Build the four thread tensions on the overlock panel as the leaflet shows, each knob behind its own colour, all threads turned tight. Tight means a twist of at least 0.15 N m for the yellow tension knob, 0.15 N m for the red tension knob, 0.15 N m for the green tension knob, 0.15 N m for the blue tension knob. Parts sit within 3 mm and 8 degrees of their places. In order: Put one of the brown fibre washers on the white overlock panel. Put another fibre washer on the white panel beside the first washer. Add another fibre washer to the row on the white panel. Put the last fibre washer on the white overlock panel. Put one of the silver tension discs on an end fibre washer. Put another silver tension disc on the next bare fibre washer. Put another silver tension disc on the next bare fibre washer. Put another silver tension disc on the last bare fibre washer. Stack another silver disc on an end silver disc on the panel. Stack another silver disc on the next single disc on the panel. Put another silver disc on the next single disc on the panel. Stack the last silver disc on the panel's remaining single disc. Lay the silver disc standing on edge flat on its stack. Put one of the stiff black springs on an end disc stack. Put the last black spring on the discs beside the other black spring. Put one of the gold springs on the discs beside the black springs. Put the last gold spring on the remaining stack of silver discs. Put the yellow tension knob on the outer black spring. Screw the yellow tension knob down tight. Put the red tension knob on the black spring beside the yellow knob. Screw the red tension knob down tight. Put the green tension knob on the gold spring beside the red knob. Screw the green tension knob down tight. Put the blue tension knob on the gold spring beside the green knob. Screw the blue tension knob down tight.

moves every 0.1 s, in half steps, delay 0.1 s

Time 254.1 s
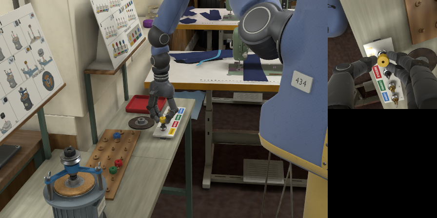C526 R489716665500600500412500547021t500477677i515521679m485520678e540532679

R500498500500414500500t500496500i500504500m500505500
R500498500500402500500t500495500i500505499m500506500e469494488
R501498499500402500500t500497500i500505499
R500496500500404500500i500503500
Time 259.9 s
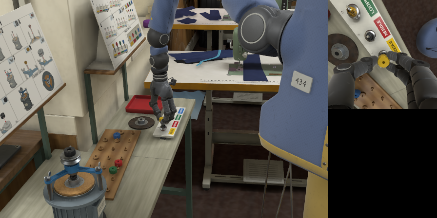C526 R488716666500600500558500418017t500480676i515519678m485519677e517522665

R501496499501596501500e527518524
R501496499501598501500
R501496499501598501500
R501496499500596500500
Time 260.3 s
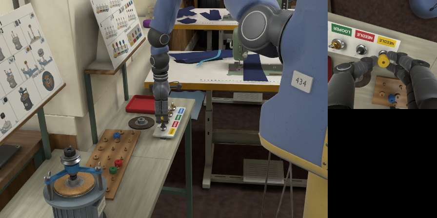C526 R489716666500600500487500401017t500480676i515519678m485520677e524524670

R501496499500596500500
R501496499501598501500
R501496499501596501500e527522522
R501496499500596500500
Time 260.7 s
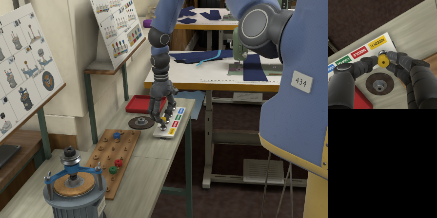C526 R489716665500600500423500436017t500480676i515519678m485520677e529526673

R501496499500596500500
R501496499501596501500
R501496499503596500500
R500496500501596499500e521524519
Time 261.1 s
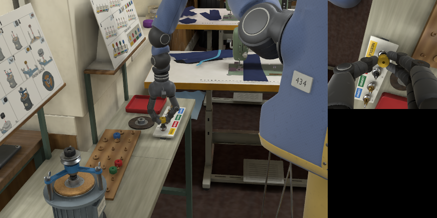C526 R489716665500600500401500514017t500480676i515519678m485520677e537531678

R500496500500590500500
R501496501500556500500
R501496501500520500500
hold
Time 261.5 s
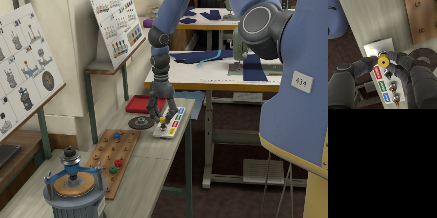C526 R489716665500600499416500554017t500479676i515519678m485519677e541533680

hold
Rt500518492i500487495m500487495
R501496501501494499500t500506498i500495499m500495499
R503496503501482499500t500499500i500501500m500501500
R503496503500466500500t500498500i500502500m500502500
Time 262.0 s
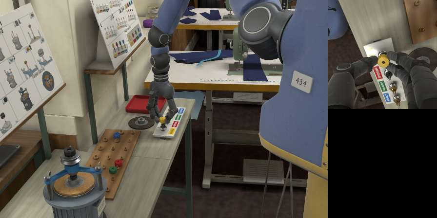C526 R489716665500600500415500552019t500478677i515520678m485520678e541533680

R503498503500438500500t500497500i500503500m500503500
R501498501500414500500t500497500i500503500m500504500
R500496500500404500500t500495500i500505500m500505500
R500496500500402500500e470494487
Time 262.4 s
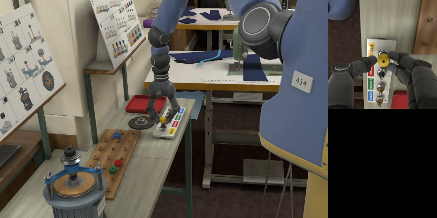C526 R489716665500600499401500513025t500475677i515523678m485523678e537531678

R500498500500404500500t500498500
R499498499500404500500
R500496500500404500500
R499498499500404500500
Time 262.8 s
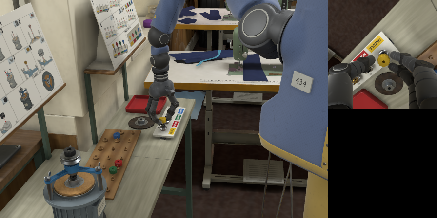C526 R489716666500600500419500442033t500472677i515527678m485526678e531527674

R499498499500404500500
R500498497500404500500e470498487
R500496497500404500500
R500496497500404500500
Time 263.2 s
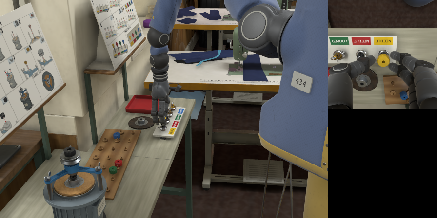C526 R488716666500600500489500401033t500472677i515527678m485526678e523524669

R500496497500404500500
R500498497500404500500
R500498497500402500500e472502488
R500498497500404500500
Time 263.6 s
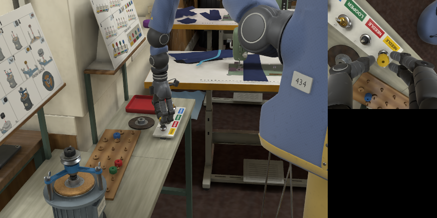C526 R488716665500600500560500420033t500472677i515527678m485526678e517522665

R500496497500404500500
R501496496500404500500
R503498497500404500500
R503498497500404500500
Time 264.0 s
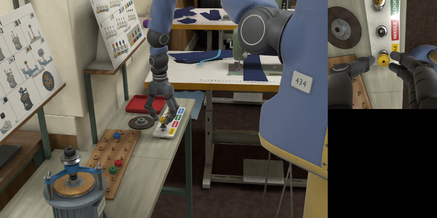C526 R488716665500600500596500473033t500472677i515527678m485526678e512521662

R500498497499404499500e475506488
R503498497499404499500
R503498497499404501500
R504496499500404500500
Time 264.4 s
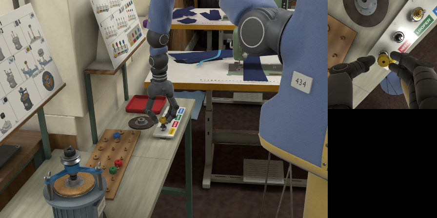C526 R488716665500600500585500553033t500472677i515527678m485526678e505520657

R504496499500404500500
R501498499500404500500
R501498499500404500500
R503498500500404500500
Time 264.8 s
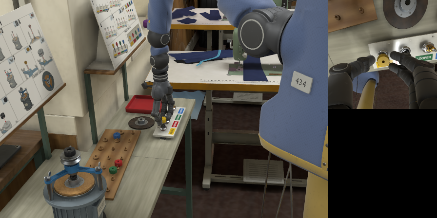C526 R488716665500600500535500594033t500472677i515527678m485526678e500520653

R506496500500422500500e482508493
R503496500500460500500
hold
hold
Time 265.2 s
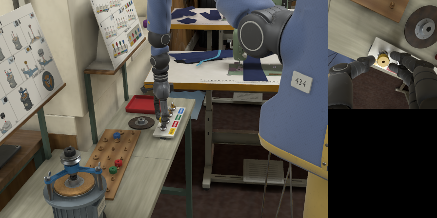C526 R489716665500600501481499598033t500472677i515527678m485526678e496519650

Rt500505500i500495500m500496501
hold
Rt500505500i500495500m500495500
Rt500505500i500494500m500494500
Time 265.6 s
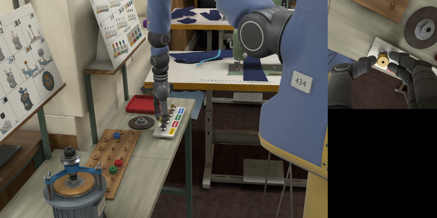C526 R489716665500600500481500598025t500476677i515523678m485523679e496519650

Rt500500499i500494500m500494500
Ri500494500m500499500
Rt500506498i500497498m500496498
Rt500517495i500492496m500490496
R503498497t500524491i500486494m500484494
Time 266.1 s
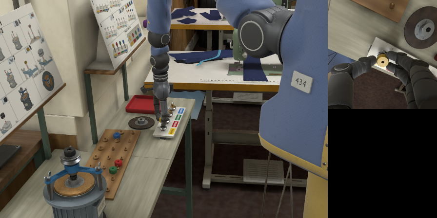C526 R489716665500600500482500598021t500476676i515519678m485520678e496519650

Ri500485494
R503496500500518500500i500484494m500484494
R500496500500558500500t500521491m500483494
R500496500500586500500t500522490i500483493m500483493
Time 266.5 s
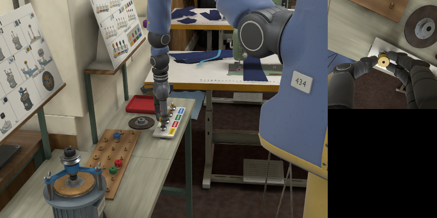C526 R489716664500600500487500599018t500479676i515519678m485519678e497520650

R501496501499596501500t500523490i500482493m500482493
R501496501500598503500
R501496499501596501500
R501496499500596500500i500483493e525512526
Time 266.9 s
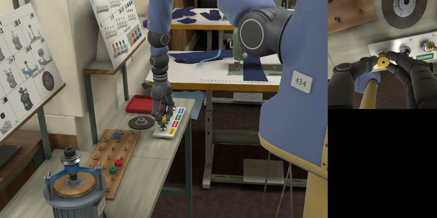C526 R488716665500600500554500584018t500479676i515519678m485519678e502520654

R501496499500596500500
R503496500500596500500
R503496500500596500500
R501496499501596501500
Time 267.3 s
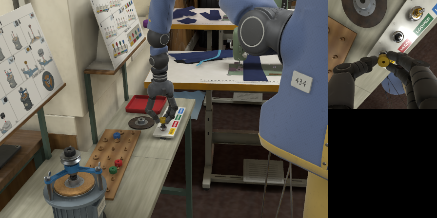C526 R488716665500600500597500525018t500479676i515519678m485519678e508520659

R501496499501596501500e525514523
R501496499500596500500
R503496500500596500500
R501496499500596500500
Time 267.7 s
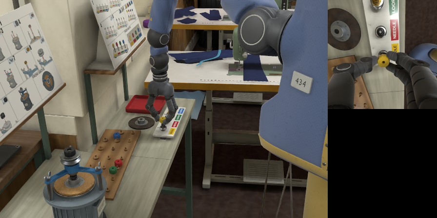C526 R488716665500600500583500445018t500479676i515519678m485519678e516522664

R501496499501596501500
R501496499501596501500e527518524
R501496499500596500500
R501496499500596500500
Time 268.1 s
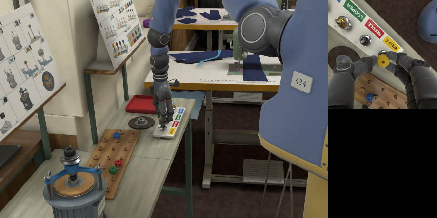C526 R488716666500600500533500406018t500479676i515519678m485519678e520523667

R501496499501596501500
R501496499501596501500
R501496499500598500500
R501496499500598500500e525522523
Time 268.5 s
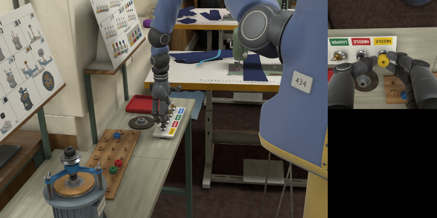C526 R489716666500600500461500408017t500479676i515519678m485519678e526525671

R501496499500596500500
R501496499501596501500
R501496499503596500500
R501496499501596499500
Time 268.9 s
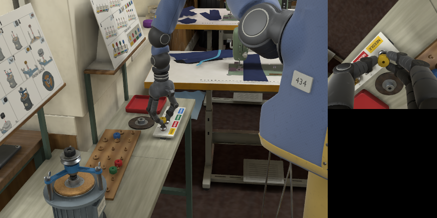C526 R489716665499600500405499468017t500479676i515519678m485519678e534529676

R501496499500596500500e525524520
R501496499501596501500
R501496499500590500500
R501496499500556500500
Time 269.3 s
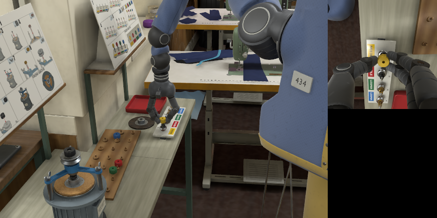C526 R489716665500600500405500532017t500479676i515519678m485519678e539532679

hold
hold
hold
Rt500512496i500491497m500491497
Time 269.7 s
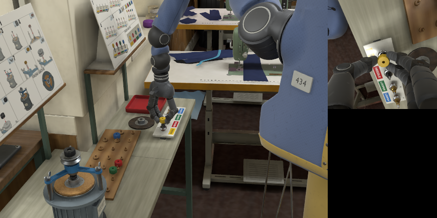C526 R489716665500600500416500554018t500479676i515519678m485519678e541533680

R501496501500496500500t500499500i500499500m500499500
R501496501500484500500t500499500i500501500m500501500
R503498500501466499500t500498500i500503500m500503500
R503498500501438499500t500497500i500504500m500504500
R500498500500414500500t500495500i500505500m500507500e473494490
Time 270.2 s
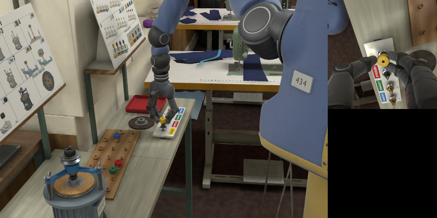C526 R489716665500600500410500543022t500476677i515521678m485520678e540532679

R500498500499404499500i500505500
R500496500500404500500
R500496500500404500500i500501500m500501500
R500498500500402500500
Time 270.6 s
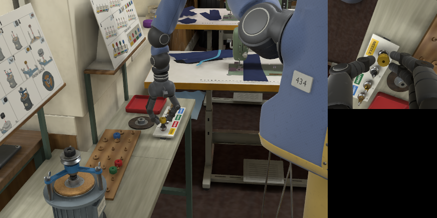C526 R489716666500600500403500476033t500472677i515527678m485527678e534529676

R499498499500404500500e470498487
R499498499500404500500
R499496499500402500500
R500496497500404500500
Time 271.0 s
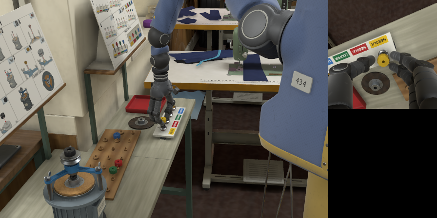C526 R488716666500600500454500411033t500472677i515527678m485527678e526525671

R500498497500404500500
R500498497500404500500e472500488
R500496497500404500500
R500496497500404500500
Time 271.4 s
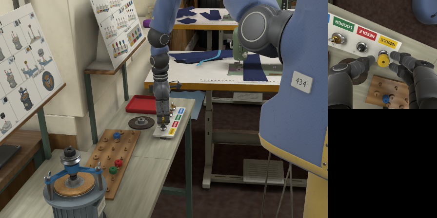C526 R488716666500600500517500402033t500472677i515527678m485527678e522524668

R500498497501404499500
R500498497500404500500
R500498497500404500500
R500496497500404500500e473504487
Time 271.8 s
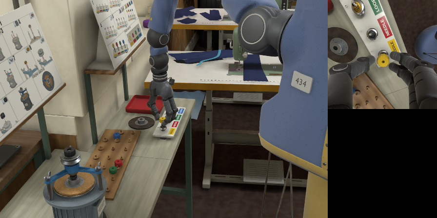C526 R488716665500600500579500439033t500472677i515527678m485527678e515522664

R501496496500404500500
R503498497500402500500
R503498497500402500500
R503498497499404499500
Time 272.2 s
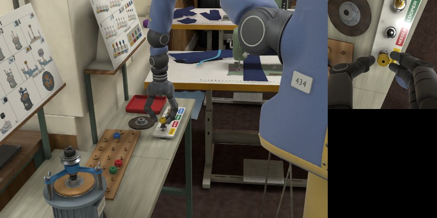C526 R488716665500600500600500509033t500472677i515527678m485527678e509521660

R503498497499404499500
R504498499500404500500e475506488
R504496499500404500500
R503496500500404500500
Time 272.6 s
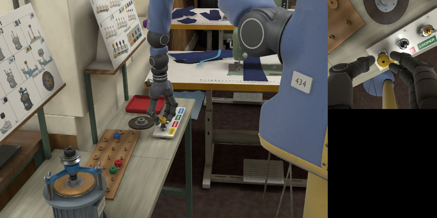C526 R488716665500600500567500575033t500472677i515527678m485527678e503520655

R501498499500404500500
R503498500499404499500
R504496501499424499500
R503496500499462501500
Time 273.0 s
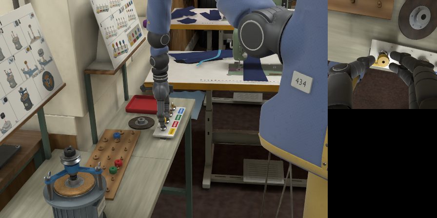C526 R489716665501600500498500600033t500472677i515527678m485527678e497520651

hold
hold
R501498499t500505500i500495500m500495500
hold
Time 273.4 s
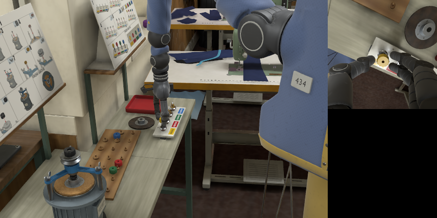C526 R489716665500600500481500598033t500472677i515527678m485527678e496520650

Rt500505500i500495500m500495500
Rt500505500i500495500m500495500
Rt500502500i500495500m500495500
Rt500500499i500498500m500498500
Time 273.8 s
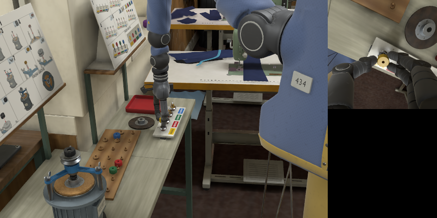C526 R489716665500600500482500598022t500477677i515521678m485522678e496520650

Rt500509497i500494498m500494498
Rt500518493i500488495m500488495
Rt500526489i500482492m500482492
hold
R501496499500518500500i500482493m500482493
R501496499500558500500
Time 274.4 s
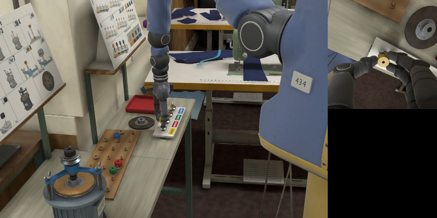C526 R489716665500600500487500599018t500479676i515519678m485519678e496520650

R501496499501586501500e524508524
R500496500501594501500
R500496500500596500500
R500496500500598500500
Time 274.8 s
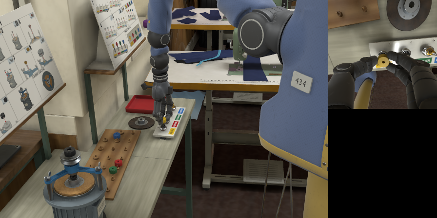C526 R488716665500600500554500584017t500479676i515519678m485519678e502520655

R501496499501598501500
R501496499501596501500
R501496499500596500500e525512526
R501496499500598500500
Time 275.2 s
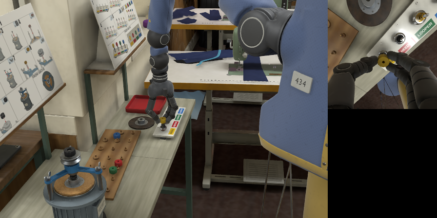C526 R488716665500600500594500534017t500479676i515519678m485519678e506520657

R503496500500596500500
R503496500501596501500
R501496499501596501500
R501496499500596500500e527516524
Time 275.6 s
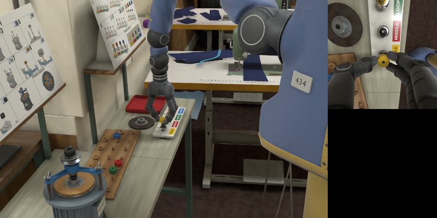C526 R488716665500600500592500461017t500479676i515519678m485519678e512521662

R501496499500596500500
R503496500500598500500
R503496500501596501500
R501496499501596501500
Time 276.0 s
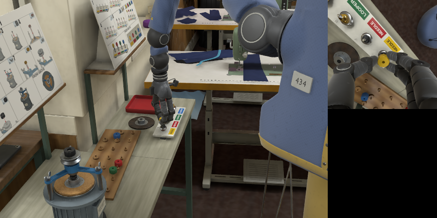C526 R488717666500600500533500406017t500479676i515519678m485519678e520523667

R501496499500596500500
R501496499500596500500e525518523
R501496499501596501500
R501496499501596501500
